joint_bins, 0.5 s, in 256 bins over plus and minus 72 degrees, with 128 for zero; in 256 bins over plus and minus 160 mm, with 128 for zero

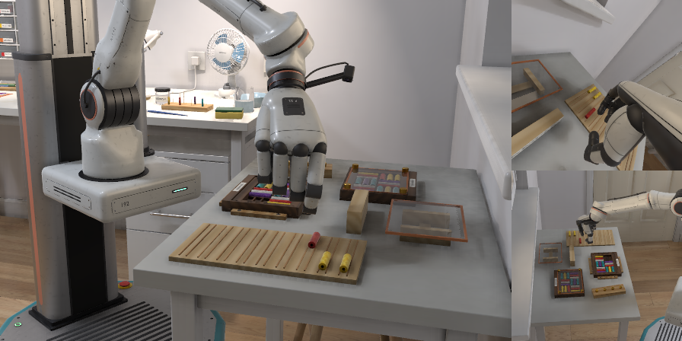R joints 0 23 93 -48 48 51, 734 -65 52, -1 1 -100, 75 -66 -1, 26, tips 23 33 154, 24 100 157, 9 62 105, -14 57 93, -30 55 84. Torso joints 313. Base. Camera 1339 -787 377, -68 68 -27, 71 71 1

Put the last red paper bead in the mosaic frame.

126 149 104 115 152 149 48 128 128 128 128 128 128 128 128 128 128 128 128 128 128 128 128 128 128 128
